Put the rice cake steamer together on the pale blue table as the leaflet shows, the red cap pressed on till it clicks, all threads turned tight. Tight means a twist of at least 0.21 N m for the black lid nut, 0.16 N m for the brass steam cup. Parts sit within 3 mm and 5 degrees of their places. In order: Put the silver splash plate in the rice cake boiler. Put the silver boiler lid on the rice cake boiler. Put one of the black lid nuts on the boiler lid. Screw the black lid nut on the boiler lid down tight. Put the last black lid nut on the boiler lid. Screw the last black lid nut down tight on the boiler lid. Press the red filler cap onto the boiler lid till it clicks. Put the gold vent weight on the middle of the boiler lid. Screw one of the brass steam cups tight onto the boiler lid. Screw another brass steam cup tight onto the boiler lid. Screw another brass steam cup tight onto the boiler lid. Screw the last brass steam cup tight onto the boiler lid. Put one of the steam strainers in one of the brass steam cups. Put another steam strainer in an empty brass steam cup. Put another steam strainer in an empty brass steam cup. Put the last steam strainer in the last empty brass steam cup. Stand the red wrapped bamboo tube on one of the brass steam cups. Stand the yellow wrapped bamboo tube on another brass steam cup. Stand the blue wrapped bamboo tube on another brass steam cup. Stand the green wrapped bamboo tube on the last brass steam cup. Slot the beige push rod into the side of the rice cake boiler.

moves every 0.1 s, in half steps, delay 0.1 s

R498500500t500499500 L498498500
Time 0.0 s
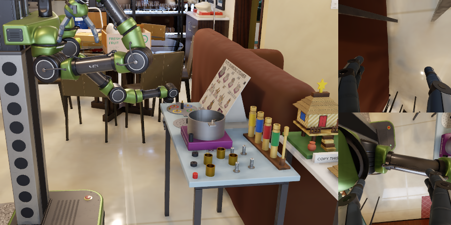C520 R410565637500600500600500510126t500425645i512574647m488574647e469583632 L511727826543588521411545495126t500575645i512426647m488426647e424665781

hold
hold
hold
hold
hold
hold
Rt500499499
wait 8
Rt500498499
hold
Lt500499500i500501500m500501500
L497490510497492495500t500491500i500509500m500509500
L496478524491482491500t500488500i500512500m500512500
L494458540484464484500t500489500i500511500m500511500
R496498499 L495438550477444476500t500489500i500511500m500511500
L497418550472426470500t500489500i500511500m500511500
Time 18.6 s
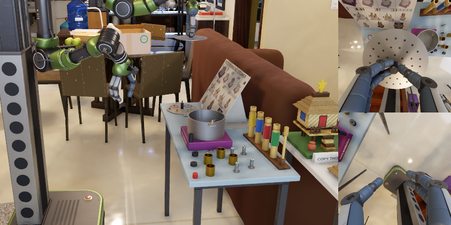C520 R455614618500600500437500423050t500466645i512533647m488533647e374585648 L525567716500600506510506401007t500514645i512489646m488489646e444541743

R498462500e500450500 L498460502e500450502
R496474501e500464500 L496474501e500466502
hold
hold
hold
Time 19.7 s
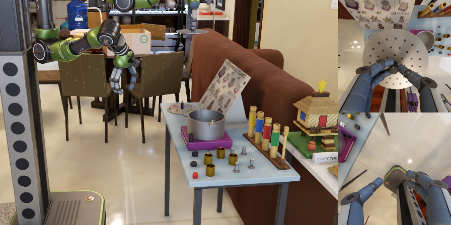C520 R459609615500600499437500423050t500466645i512533647m488533647e380578643 L529561713500600505510505401007t500514645i512489646m488489646e450535738

B535468500
B539463500
B543459500
B547456500
B549454500
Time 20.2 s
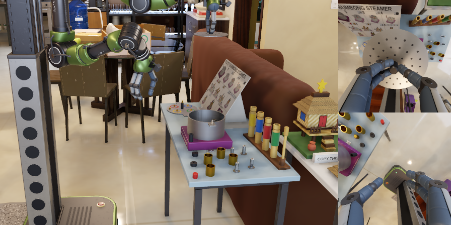C520 R480609600500600500437500423050t500466645i512533647m488533647e398578629 L550562697500600506510506401007t500514645i512489646m488489646e468535725

B550453500
B551452500
B551452500
B549454500
B547457500
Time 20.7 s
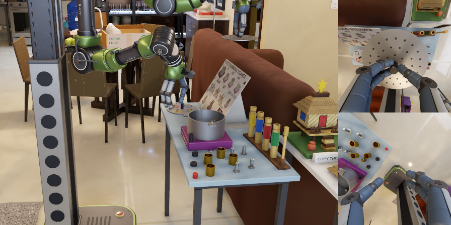C520 R509609577500600500437500423050t500466645i512533647m488533647e427578607 L579562674500600506510506401007t500514645i512489646m488489646e497535702

B543460500
B539463500
B534468500
Li500506498m500509496 B528474500
B521480500
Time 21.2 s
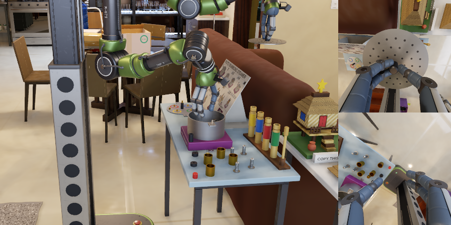C520 R535610557500600500437500423050t500466645i512533647m488533647e454578586 L605562654499600506510506401007t500514645i512489646m488489646e524536681

B515486500
B508492500
hold
hold
hold
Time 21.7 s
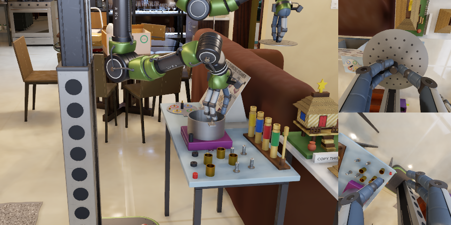C520 R541609552500600500437500423050t500466645i512533647m488533647e458578583 L611562650499600506510506401007t500514645i512489646m488490646e529536678

hold
hold
hold
hold
hold
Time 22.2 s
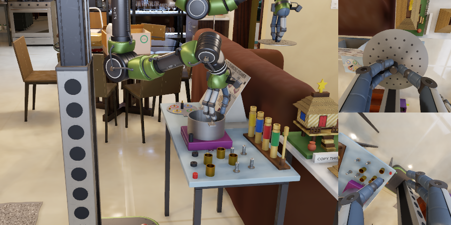C520 R541609553500600500437500423050t500466645i512533647m488533647e459578583 L611562650499600506510506401007t500514645i512489646m488490646e529535678

hold
L485488504
L475484504500498500500
L457500504
L439524505500496500500
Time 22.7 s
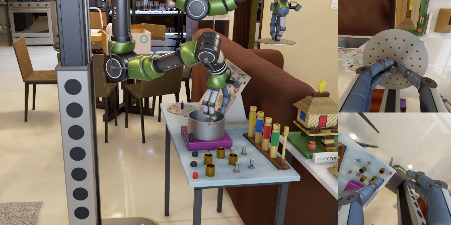C520 R541609553500600500437500423050t500466645i512533647m488533647e459578583 L609560650500600506510506401007t500514645i512489646m488490646e528538678

L422554509500496500500
L411574513500494500500
L407590516500492502500
L409598517500492502500
L413600517500492502500
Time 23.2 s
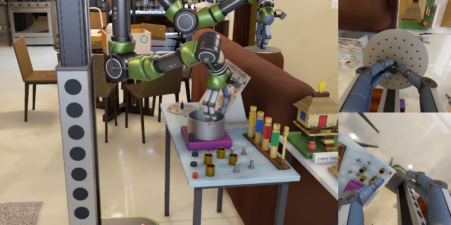C520 R541609552500600500437500423050t500466645i512533647m488533647e459578583 L593573652499600506514506401007t500514645i512489646m488490646e511556680

L415602516500492500500
L417604516500490500500
L415606516500490500500
L417606516500488502500
L417606516500488502500
